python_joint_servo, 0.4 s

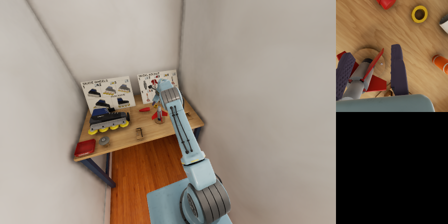R joints -2 61 -16 54 26 61 81, 811 2 163, 37 29 -88, 80 -58 14, 54. Torso joints 508. Camera 19 158 742, 70 -24 -67, -32 -95 0
arm.servo_j([-0.033, 1.063, -0.279, 0.939, 0.458, 1.060, 1.421])
arm.gripper.move(0.054)
torso.move(0.508)

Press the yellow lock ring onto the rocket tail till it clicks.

arm.servo_j([0.067, 1.230, -0.224, 0.685, 0.836, 0.754, 1.774])
